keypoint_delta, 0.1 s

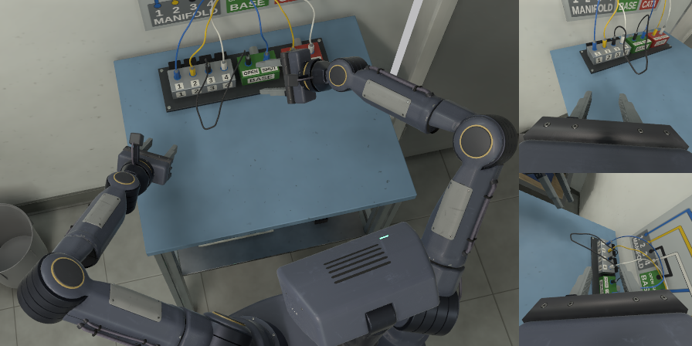R 17 1331 819, -75 58 31, -16 -62 77, 50. L -221 1436 697, 24 60 76, 96 -1 -29, 50. Base. Camera 1543, 0 92 40, 100 0 0

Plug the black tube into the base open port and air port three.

R526504491485485498514507514 L500500500 B500500500
